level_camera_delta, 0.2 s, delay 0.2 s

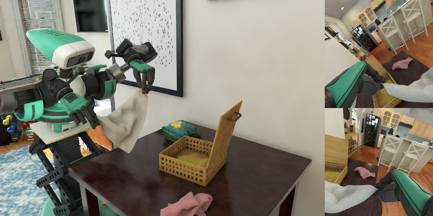R -252 333 840, 40 91 12, 58 -15 -80, 0, tips 15 38 126, 24 50 126, 5 50 127, -10 43 56, -22 42 51. L -79 262 1014, 14 97 -19, -70 23 67, 0, tips 13 -39 125, 25 -48 125, 6 -48 125, -10 -43 56, -22 -42 51. Camera 1352, -1 32 95, 100 3 0

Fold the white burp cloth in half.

R503531503509491490500t502523491i498491496m500489494r500500500l500500500 L487481493519496484500t503479492i496508497m499508496r500500500l500500500
